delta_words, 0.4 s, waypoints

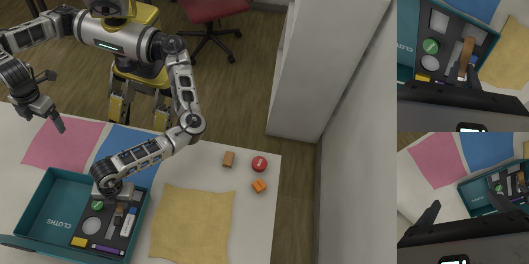R -463 822 604, 0 100 0, 92 0 -39, 110. L -248 1000 418, 0 100 1, 100 0 -6, 19. Base. Camera 1132, 0 82 57, 100 0 0

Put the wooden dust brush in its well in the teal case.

R right 0 L left 27 down 20 near 22 cw 9 close 5 B500500500
